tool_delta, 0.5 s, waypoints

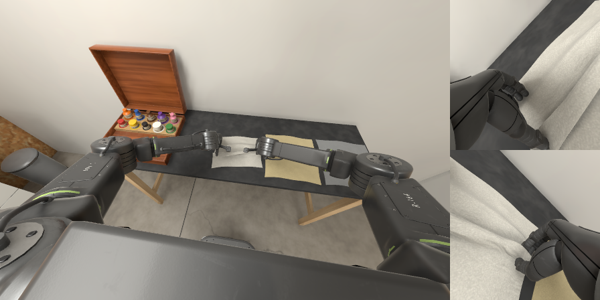R 163 627 424, 0 100 0, 16 0 99, 9, tips 14 33 102, 18 47 103, 3 61 104, -10 51 102, -23 53 92. L -34 627 455, 0 100 2, -17 2 -99, 65, tips 13 7 104, 18 -70 105, 3 -71 105, -10 -66 102, -23 -68 92. Base. Head 8 55. Camera 1479, 0 82 57, 100 0 0

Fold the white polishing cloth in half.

R500499503501500500497t500501500i500499500m500497500r500500500l500501500 L502509477501500500501t500493500i500491500m500492500r500486500l500490499 B500500500
